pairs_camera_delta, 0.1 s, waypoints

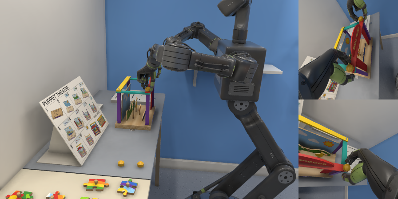R 26 -145 1616, -3 95 32, -89 -17 42, 37, tips 15 21 124, 23 72 125, 6 73 125, -10 41 66, -22 40 59. L -5 -59 1361, -2 95 32, 52 29 -81, 37, tips 15 -21 124, 24 -73 125, 6 -73 125, -10 -41 65, -22 -39 59. Base. Camera 1413, 2 -95 -32

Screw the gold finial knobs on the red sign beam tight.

R: position x=+0 y=+0 z=+0 rotation rx=+0.7 ry=-43.4 rz=-14.6 grip=+1 thumb thumb_x=+0 thumb_y=+1 thumb_z=+0 index index_x=+0 index_y=+0 index_z=+0 middle middle_x=+0 middle_y=+0 middle_z=+0 ring ring_x=+0 ring_y=+0 ring_z=+0 little little_x=+1 little_y=-1 little_z=+1 | L: position x=+0 y=-1 z=+1 rotation rx=+1.4 ry=-44.0 rz=-14.8 thumb thumb_x=-1 thumb_y=-1 thumb_z=+0 index index_x=+0 index_y=-1 index_z=+0 middle middle_x=+0 middle_y=+0 middle_z=+0 ring ring_x=+0 ring_y=+1 ring_z=+0 little little_x=+0 little_y=+0 little_z=+0 | base forward=+0 left=+0 turn_left=+0.0
